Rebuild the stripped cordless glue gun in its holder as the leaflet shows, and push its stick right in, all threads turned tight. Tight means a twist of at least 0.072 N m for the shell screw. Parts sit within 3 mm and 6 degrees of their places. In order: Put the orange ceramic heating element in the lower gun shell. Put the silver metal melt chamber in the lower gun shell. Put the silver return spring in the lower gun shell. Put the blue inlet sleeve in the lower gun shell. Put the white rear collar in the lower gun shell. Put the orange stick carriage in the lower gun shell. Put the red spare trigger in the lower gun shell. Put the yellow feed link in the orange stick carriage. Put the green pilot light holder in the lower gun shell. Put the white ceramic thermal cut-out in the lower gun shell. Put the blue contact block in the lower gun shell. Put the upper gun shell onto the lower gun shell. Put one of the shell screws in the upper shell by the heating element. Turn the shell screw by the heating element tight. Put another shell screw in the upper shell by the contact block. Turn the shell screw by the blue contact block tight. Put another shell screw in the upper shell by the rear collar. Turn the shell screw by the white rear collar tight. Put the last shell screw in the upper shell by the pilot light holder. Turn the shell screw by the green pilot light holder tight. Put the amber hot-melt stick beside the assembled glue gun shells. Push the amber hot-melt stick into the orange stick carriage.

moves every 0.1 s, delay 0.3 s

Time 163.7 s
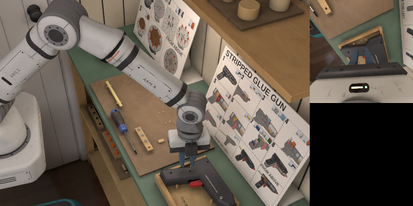C544 R520740436500600500591500541018e446627447

R474499529500444501500
R475499528500444501500
R475499528500444500500
R475503528501444500500
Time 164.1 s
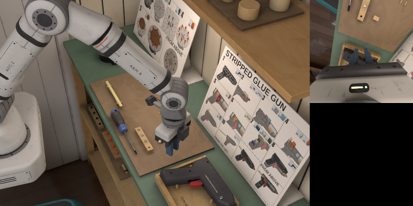C544 R511739446500600500544500590018e439621452

R474508528500444500500
R476516527500447501500
R478521525500452501500
R483520519500462500500
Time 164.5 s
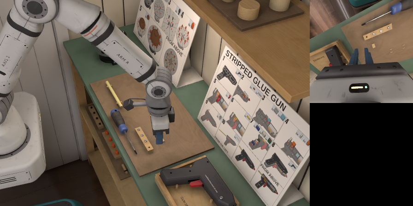C544 R501740457501600500468500595018e433617457

R488515513500473500500
R493507507501486500500
hold
hold
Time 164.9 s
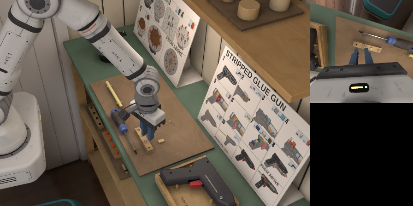C544 R494748466500600500423500564018e434618461

hold
hold
hold
hold
R500500500
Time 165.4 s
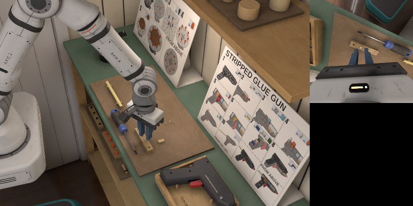C544 R493749466500600501421500561018e434618461

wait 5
R500506500
R500511499499500500500
R500515499
R500513500
R499508500
hold
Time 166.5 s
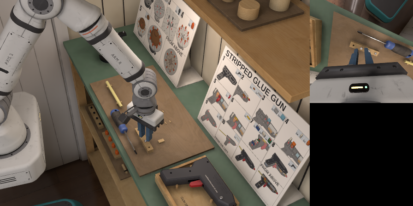C544 R493752466500600500421500561018e437620461

hold
R500500500
hold
R500500500500500500482
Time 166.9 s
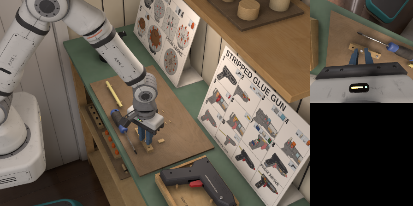C544 R493754466500600500421500561018e438621462

hold
hold
hold
hold
hold
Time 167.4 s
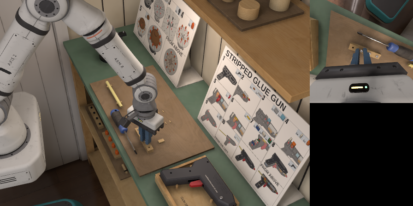C544 R493754466500600500421500561008e438621462

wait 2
R501486498
R503470493
R510458481
R517458466
R524469453
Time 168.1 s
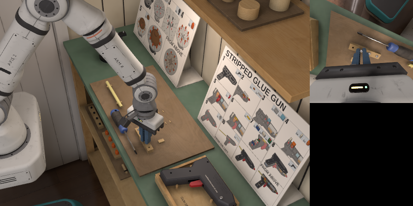C544 R493751466500600500421500561007e435618461

R528483444
R530494440
R529500441
R523506452
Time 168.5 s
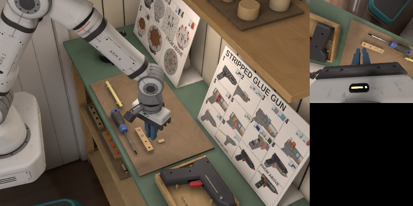C544 R501736451500600500421500561007e432617453

R516510466
R509508483
R503503494
hold
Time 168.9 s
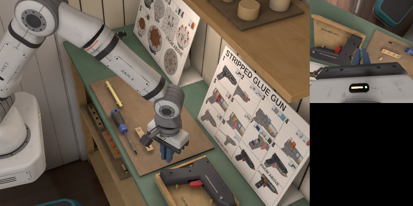C544 R511737430500600500421499561007e439623444

hold
hold
hold
hold
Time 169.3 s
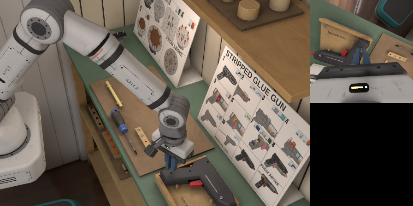C544 R513739427500600500421500561007e440623443

hold
hold
R500500500
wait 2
R500504501
R500508501
R500509501
R500507500
R500504500
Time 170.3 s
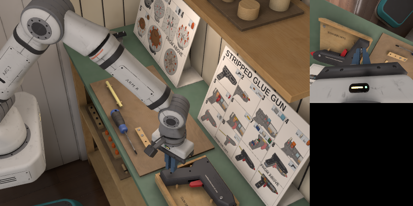C544 R513740427500600500421500561007e441624443

hold
hold
hold
R500502500
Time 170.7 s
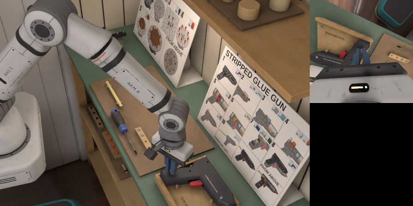C544 R513742427500600500421500561007e442625443

R500505500500503500500
R500505500500522500500
R500502500500543500500
R500500500500555500500
R500500500500558500500
R500500500500559499500
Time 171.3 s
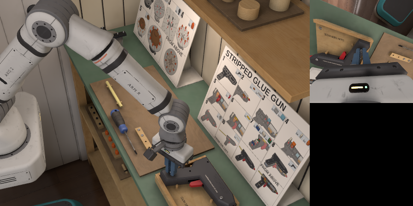C544 R513744427500600500434500575007e443625443

R500500500500559499500
R500500500500558500500
R500500501500558500500
R500500501500558500500
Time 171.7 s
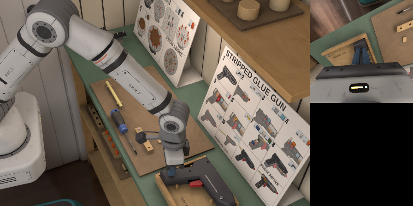C544 R513744427500600500508500600007e443625443

R500500501500558500500
R500500501500558500500
R500500501500558500500
R500500501500558500500
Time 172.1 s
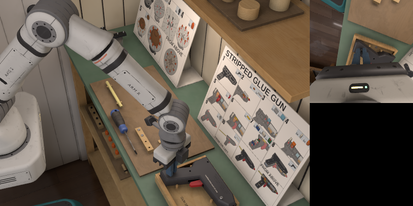C544 R513744427500600500578500563007e443625443

R500500501500558499500
R500500501500559499500
R500500501500559500500
R500500501501558500500
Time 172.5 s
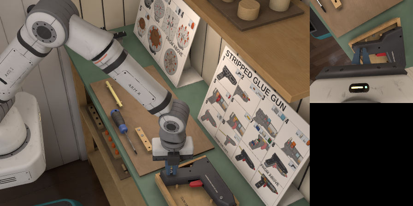C544 R513744427500600500599500487007e443625443

R500500501500558500500
R500500501500558500500
R500500501500555500500
R500500500500536499500
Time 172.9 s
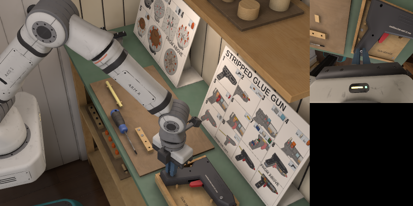C544 R513744427500600500549500413007e443625443

hold
hold
R500500500500500500500
hold
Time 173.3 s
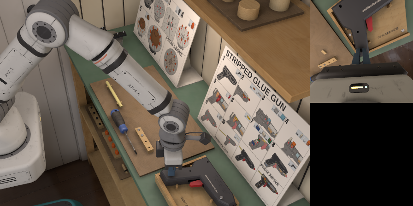C544 R513744427500600500500500400007e443625443

R500500500500500500510
R500500500500500500506
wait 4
R500500500500488500500
R500500500500466500500
